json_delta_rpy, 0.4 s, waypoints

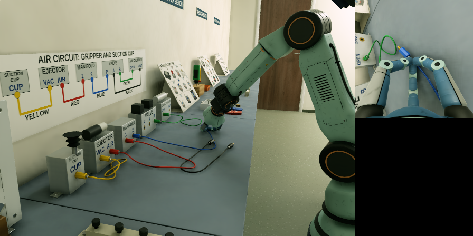R 450 -311 11, 38 -60 -70, -37 60 -71, 0, tips 0 -11 144, 7 1 143, -7 1 143. Base. Camera 234 850 371, 28 -92 -26, -96 -29 0

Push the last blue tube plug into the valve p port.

{"arm": {"position": {"x": 0.5, "y": -1.4, "z": 0.5}, "rotation": {"roll": 0.1, "pitch": 0.1, "yaw": -0.1}, "grip": 0.11, "thumb": {"thumb_x": 0.0, "thumb_y": -6.7, "thumb_z": 1.9}, "index": {"index_x": 7.9, "index_y": 8.6, "index_z": 3.1}, "middle": {"middle_x": -7.8, "middle_y": 7.6, "middle_z": 3.1}}, "base": {"forward": 0.1, "left": 0.0, "turn_left": 0.0}}
